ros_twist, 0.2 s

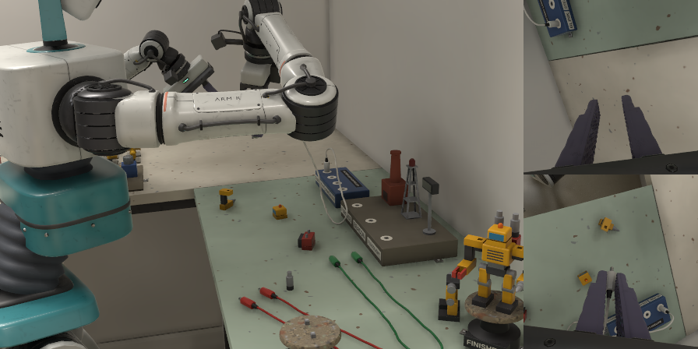R 450 -69 1001, 13 31 -94, 76 58 30, 12. L 549 209 955, 59 -22 -77, -66 41 -63, 31. Base. Camera -328 -1183 1348, 54 78 -31, 81 -59 -5

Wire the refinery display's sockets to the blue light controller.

right_twist: {linear: {x: -0.059, y: -0.223, z: 0.086}, angular: {x: -0.45, y: -0.44, z: 0.74}}
right_gripper: {position: 0.000}
left_twist: {linear: {x: 0.000, y: 0.000, z: 0.000}, angular: {x: 0.00, y: 0.00, z: 0.00}}
left_gripper: {position: 0.031}
cmd_vel: {linear: {x: 0.000, y: 0.000}, angular: {z: 0.00}}
